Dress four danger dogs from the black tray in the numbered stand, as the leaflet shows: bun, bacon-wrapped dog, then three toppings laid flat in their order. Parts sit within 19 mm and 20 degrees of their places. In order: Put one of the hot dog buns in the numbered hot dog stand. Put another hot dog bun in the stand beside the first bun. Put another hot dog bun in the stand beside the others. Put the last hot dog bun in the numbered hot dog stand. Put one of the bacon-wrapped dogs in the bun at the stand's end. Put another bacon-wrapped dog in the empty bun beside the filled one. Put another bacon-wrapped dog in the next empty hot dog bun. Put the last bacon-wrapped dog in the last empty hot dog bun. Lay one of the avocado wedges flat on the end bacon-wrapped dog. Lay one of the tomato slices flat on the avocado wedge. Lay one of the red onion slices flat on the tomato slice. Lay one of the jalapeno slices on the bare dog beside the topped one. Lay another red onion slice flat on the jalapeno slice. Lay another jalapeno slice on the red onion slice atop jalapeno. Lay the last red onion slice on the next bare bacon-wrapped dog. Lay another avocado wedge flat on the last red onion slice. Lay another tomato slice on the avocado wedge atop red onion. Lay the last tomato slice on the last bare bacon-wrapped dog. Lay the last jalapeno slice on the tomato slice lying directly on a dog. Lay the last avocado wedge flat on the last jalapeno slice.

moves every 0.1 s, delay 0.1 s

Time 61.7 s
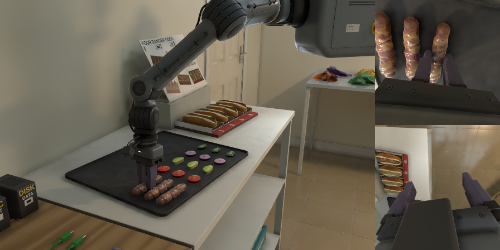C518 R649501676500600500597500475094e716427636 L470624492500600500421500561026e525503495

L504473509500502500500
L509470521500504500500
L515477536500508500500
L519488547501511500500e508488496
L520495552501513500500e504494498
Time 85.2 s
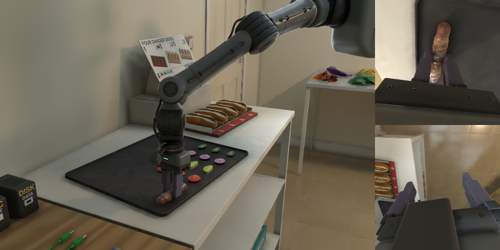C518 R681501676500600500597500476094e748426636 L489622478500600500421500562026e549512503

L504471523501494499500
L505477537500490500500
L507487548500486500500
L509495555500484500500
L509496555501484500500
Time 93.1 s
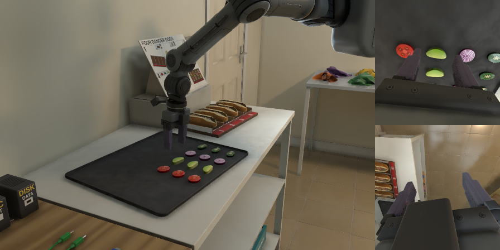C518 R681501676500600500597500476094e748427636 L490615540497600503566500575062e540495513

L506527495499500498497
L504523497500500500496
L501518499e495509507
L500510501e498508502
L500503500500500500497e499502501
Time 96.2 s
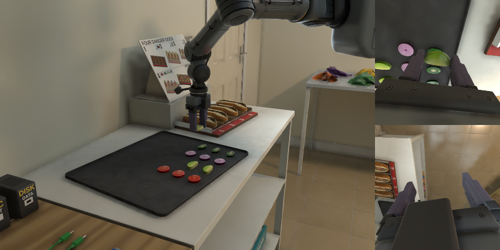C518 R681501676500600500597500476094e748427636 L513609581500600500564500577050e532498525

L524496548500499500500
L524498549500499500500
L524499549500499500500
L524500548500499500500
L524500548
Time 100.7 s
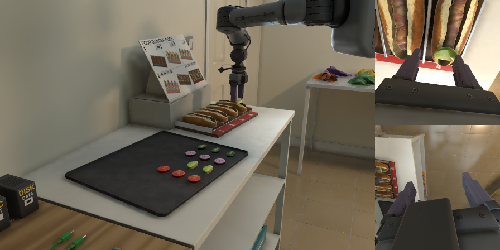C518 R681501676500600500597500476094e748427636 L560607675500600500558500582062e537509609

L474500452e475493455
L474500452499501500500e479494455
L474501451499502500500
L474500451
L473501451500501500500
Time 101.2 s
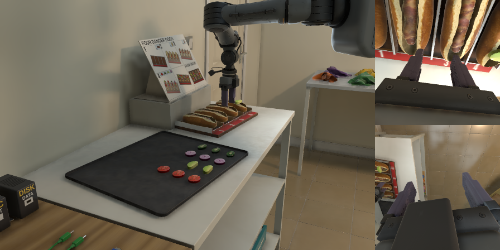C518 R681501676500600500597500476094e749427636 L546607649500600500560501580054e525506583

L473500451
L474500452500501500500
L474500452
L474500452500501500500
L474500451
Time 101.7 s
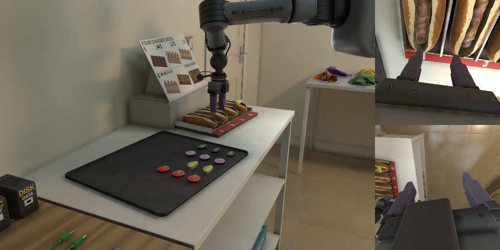C518 R681501676500600500597500476094e749427636 L531607622499600500561500579054e523503555

L474500451499501500500
L473500452
L473501452500501500500
L473501451e514495460
Re499501498 L474501451500501500500e515496463
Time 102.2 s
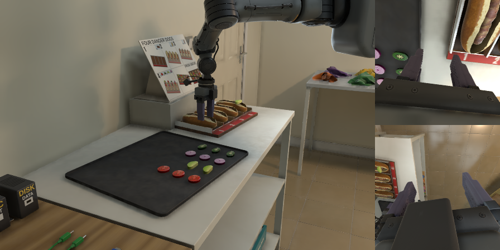C518 R681501676500600500597500476094e748427636 L516607595500600500563501578054e529500531

L474501452500501500500e514496468
L474501452500501500500
L474502451500501500500
L473501451500501500500
L473501452500501500500e511496483
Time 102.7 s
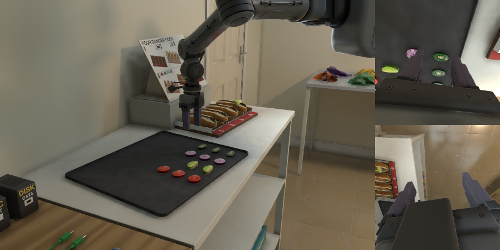C518 R681501676500600500597500476094e748427636 L502608568500600500564500577054e537496517

L473501452500501500500e509497487
L474501451e507495490
L474501451499501501500e504495495
L474502452e502499497
L475503455500501500500
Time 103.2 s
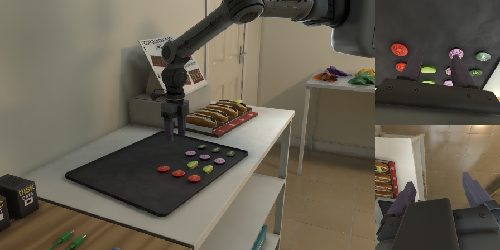C518 R681501676500600500597500476094e748427636 L489608544500600500566500576054e540495513

L477504458500501500500
L483507469500502501500
L489510481
L495508491
hold
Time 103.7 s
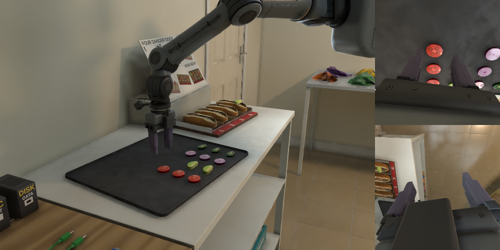C518 R681501676500600500597500476094e748427636 L478611525500600500567500574054e538496515

hold
hold
hold
L503510498500499499500
L506520496
L507526496500498500500
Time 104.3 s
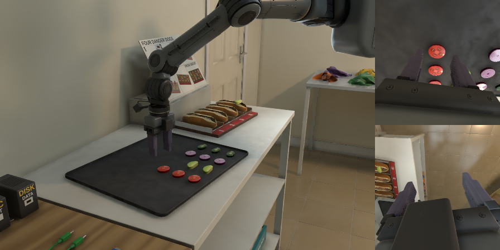C518 R681501676500600500597500476094e748427636 L478614524500600500567500574054e537497516

L506528496500498500497e497514506
L503524497e497515506
L501518499
L500510500500500500496
hold
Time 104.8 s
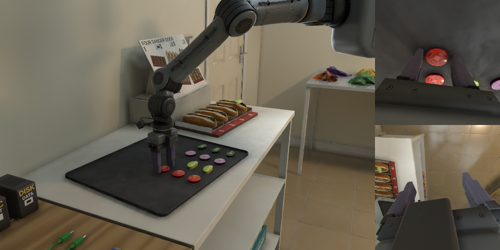C518 R681501676500600500597500476094e748427636 L481627522501600500565500576050e535504520

L500500500500500500497
hold
L500500500500500500497
L500500500
L500500500500500500497
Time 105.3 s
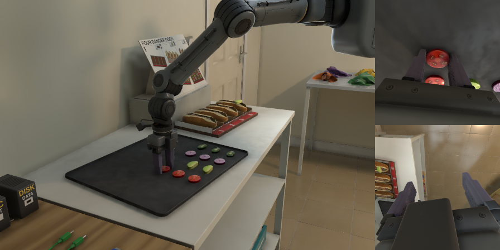C518 R681501676500600500597500476094e748427636 L480628522501600500565500576044e535504520

hold
hold
L500492500
L501483501500499501500
L503474508
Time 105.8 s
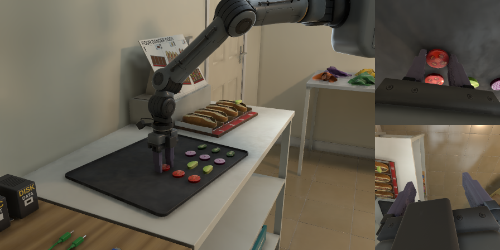C518 R681501676500600500597500476094e748427636 L481624523500600500565500576043e536502518

L508469518
L513475532
L519486543e505494493
L522493549e502501497
L522494550500499500500
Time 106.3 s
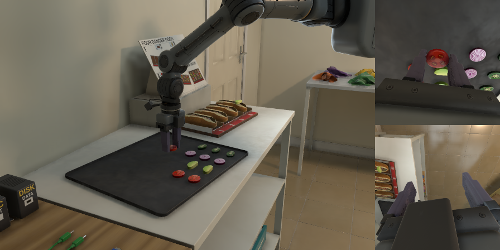C518 R681501676500600500597500476094e748427636 L489613541499600500565501576043e540496512

L521494549
L522495549500499499500
L522495548
L522494549e490507513
L522494549500499500500
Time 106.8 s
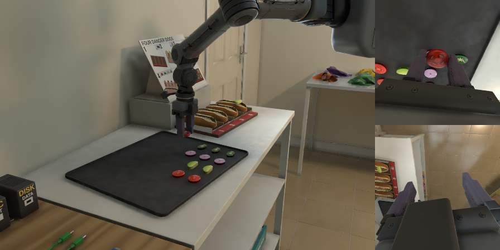C518 R681501676500600500597500476094e748426636 L501610567500600499563501577043e536498518

L522495549
L521495549500499500500
L522495548
L522496549501499499500
L522497549
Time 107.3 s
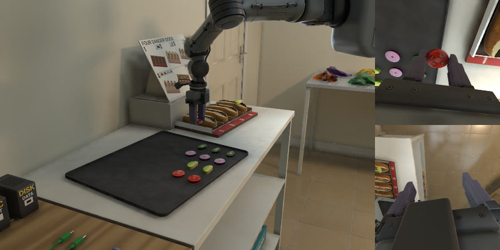C518 R681501676500600500597500476094e748426636 L513607594500600500562500579043e529500533

L522498549
L522500548500499500500
L522500548
L521500549
L521500549500499500500
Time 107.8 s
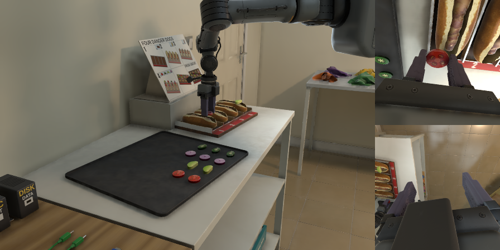C518 R681501676500600500597500476094e748426636 L525607621500600500561500579043e523503556

L522500549e499502550
L522500549
L521499549
L522500548500499500500
L522500548
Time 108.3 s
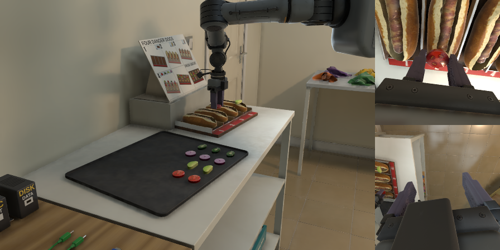C518 R681501676500600500597500476094e748426636 L537607648500600500560500580043e525505583

L522500549500499500500
L522500549
L522500549e523500549
L522500548e526500547
L520499547501499501500e528503543
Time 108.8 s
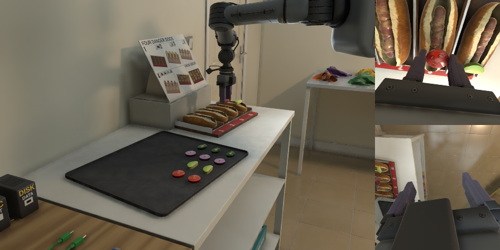C518 R681501676500600500597500476094e748426636 L548607672500600499559500581043e534507605

L519501542
L515503532500499500500
L510504522
L504503511
hold
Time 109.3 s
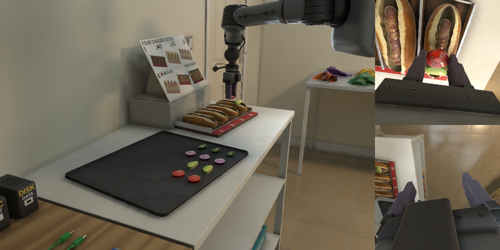C518 R681501676500600500597500476094e748426636 L556608690500600499558501582043e548509623

hold
L500500500
L500502501
L500509501
L500515500501500500512
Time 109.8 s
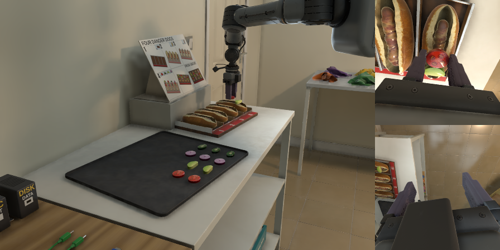C518 R681501676500600500597500476094e748426636 L556610691500600500558500582043e550510624

L500512500
L500504500
hold
hold
hold
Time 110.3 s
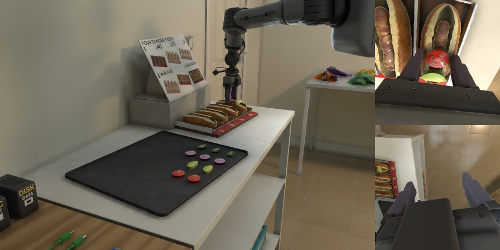C518 R681501676500600500597500476094e748426636 L556613691500600501558500582055e550512624

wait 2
L500493500499500500500
L499487497499500499497
L494485485
L487488469500501500500
L482494457
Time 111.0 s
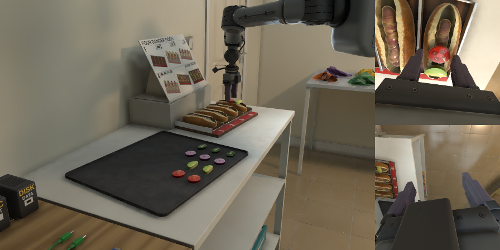C518 R681501676500600500597500476094e749426636 L555608686500600500558500582052e543509617

L480498452500502500500
L479500450
L479500449499502499500
L479501449499502499500
L479501449500502500500
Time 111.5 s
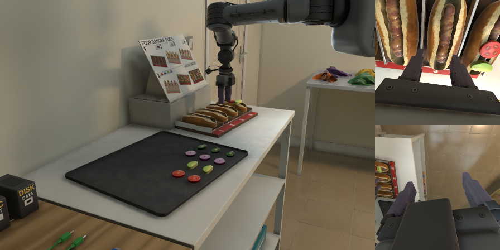C518 R681501676500600500597500476094e749426636 L544607662500600500560500580052e530507597

L480500449500502500500
L479500450499502500500
L479500450499502500500
L479500450500502500500
L479500449500502500500
